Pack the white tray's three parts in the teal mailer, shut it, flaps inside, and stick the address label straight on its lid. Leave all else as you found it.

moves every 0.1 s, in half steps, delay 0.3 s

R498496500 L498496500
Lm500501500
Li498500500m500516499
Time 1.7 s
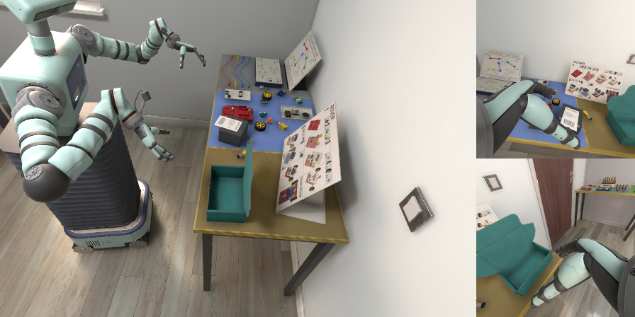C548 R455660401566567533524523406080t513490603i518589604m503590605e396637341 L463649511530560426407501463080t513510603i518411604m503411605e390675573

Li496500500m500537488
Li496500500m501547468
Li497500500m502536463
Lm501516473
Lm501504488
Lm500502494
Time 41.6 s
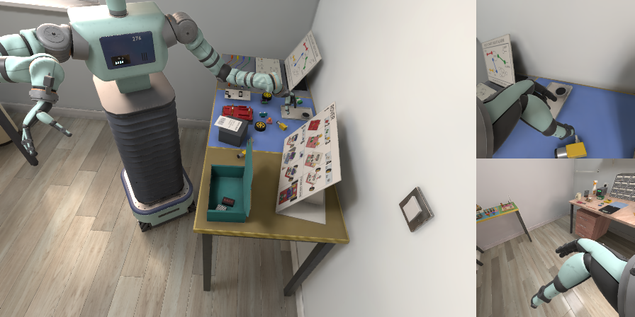C548 R380642379555568451421523444080t513490603i518589604m503590605e303611416 L585699515536588471439499421037t513495605i512427606m505464562e497680553

L546502540502482500500
L530500528502486498500
L517498518500492498500
L507496509
hold
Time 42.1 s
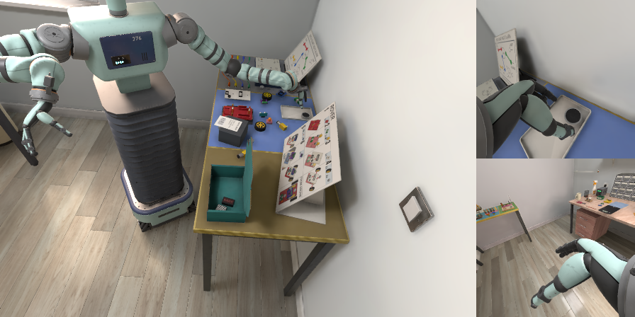C548 R381642379555568451421523444080t513490603i518589604m503590605e303611416 L602701530541589478455499411037t513495605i512427606m505464562e507671551

hold
hold
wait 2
L496498499
hold
L498496498
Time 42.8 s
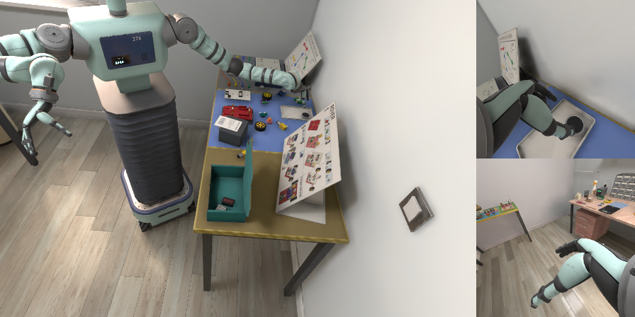C548 R380642379555568451421523444080t513490603i518589604m503590605e303611416 L606701533543588481460500409037t513495605i512427606m505464562e509669550

hold
hold
L502512500500498500500
L508530497
L513544494
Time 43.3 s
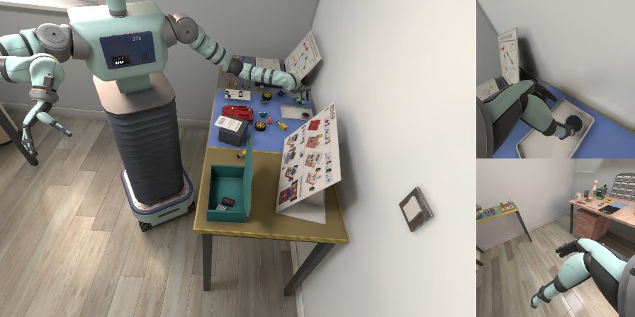C548 R380642379555568451421523444080t513490603i518589604m503590605e303611416 L606701533543588481460500409037t513495605i512427606m505464562e509669549

L515550494
L511542494502500498500
L508532497
L504524501
L501518504
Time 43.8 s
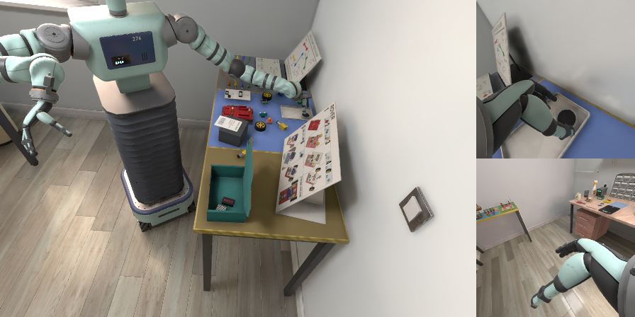C548 R380642379555568451421523444080t513490603i518589604m503590605e303611416 L609711532543588481461500408037t513495605i512427606m505464562e511668545

L501508510
L504500514
L504498516
L504496516
L504496516
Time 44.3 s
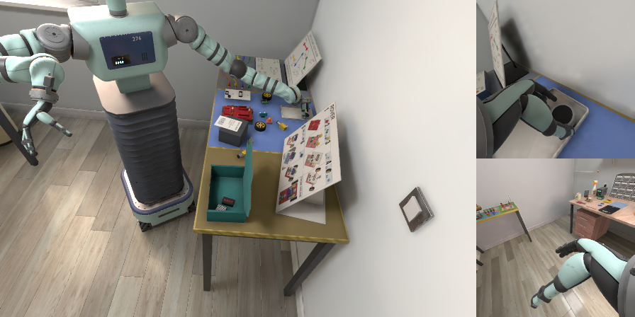C548 R380642379555568451421523444080t513490603i518589604m503590605e302610416 L611718532544588482461501408037t513495605i512427606m505464562e512667541

L504500514
L501504508
L499504504
L498502502
L498498502
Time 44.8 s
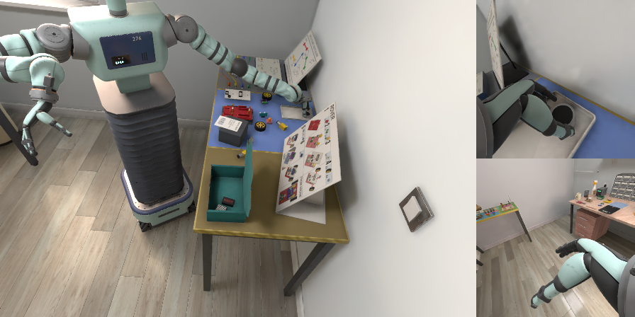C548 R380642379555568451421523444080t513490603i518589604m503590605e303610416 L613719536543588482461501408037t513495605i512427606m505464562e514665542

hold
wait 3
L498498500t500496500i500503500
hold
Li500503500
Lt500497500i500504500
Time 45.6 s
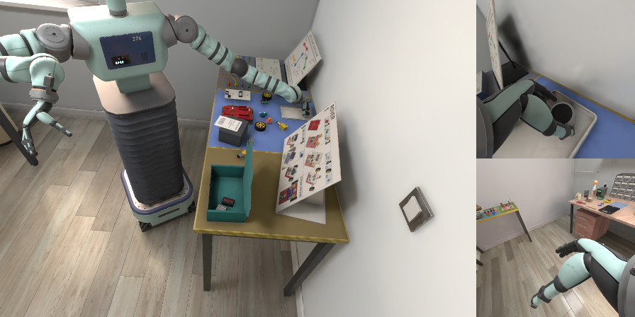C548 R381642379555568451421523444080t513490603i518589604m503590605e303610416 L613720536544588482461501408037t513495605i512427606m505464562e514665541

Lt500497500
Lt500497500i501504500
Lt500496500i501505500
L498494502t500501500i500501500
L496478501t500496499i500505499
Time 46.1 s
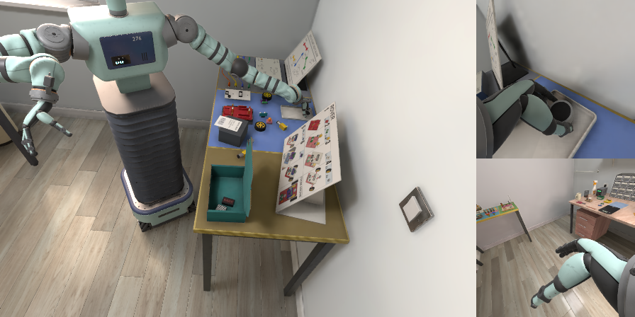C548 R381642379555568451421523444080t513490603i518589604m503590605e303610416 L613720536544588482461501408030t513491605i512432606m505464562e514665541

L494460499t501490499i501510499m500500498
L485444494t501485498i501513498m500500497
L472434486e485514533
L451434471500504500500t501485498i501514497m500500497
L435440455500510500500
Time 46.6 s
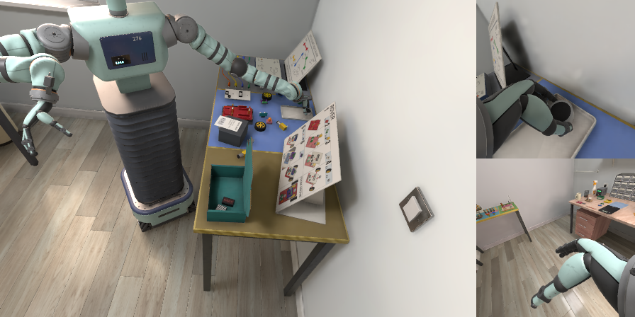C548 R381642379555568451421523444080t513490603i518589604m503590605e303610416 L612715536543588482461501408027t513489604i513435605m505464561e513666543

L427460442500514500500m500500497
L423480432500518502500
L421492429498520502500e461538498
L421496427498520500500m500500498e463532495
L421496427500520500500e464532489
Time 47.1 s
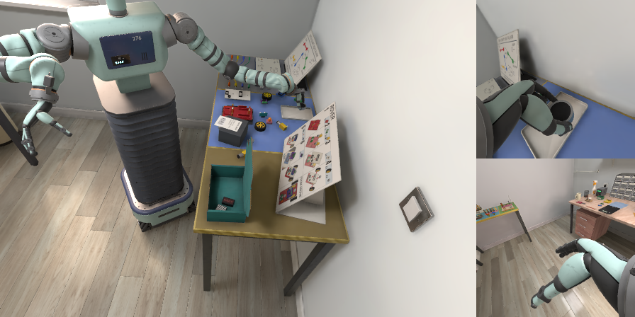C548 R380642379555568451421523444080t513490603i518589604m503590605e303610416 L597701524542588479453501412026t513489604i512435605m505464557e505674550

L421494427500520502500e467528483
L421492427500520502500m500499498e469526478
L422490424498520500500
L423492426498520500500
L423490426500520502500e471520470
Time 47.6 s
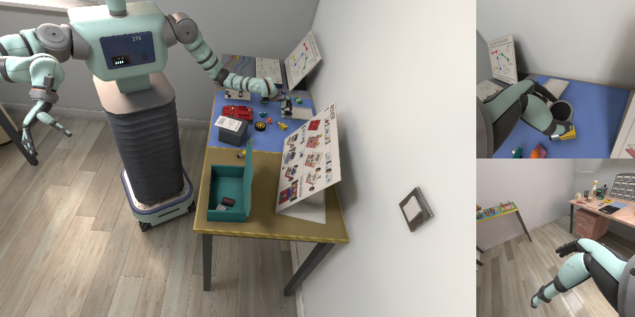C548 R380642379555568451421523444080t513490603i518589604m503590605e303611416 L576700503537588471438501422026t513489604i512435605m505463554e494683548

L423488426500520502500e475516467
L423488428498520502500e473516466
L423488428498520500500e472514464
L423488428500520500500e472512462
L423488430500520500500e474508461
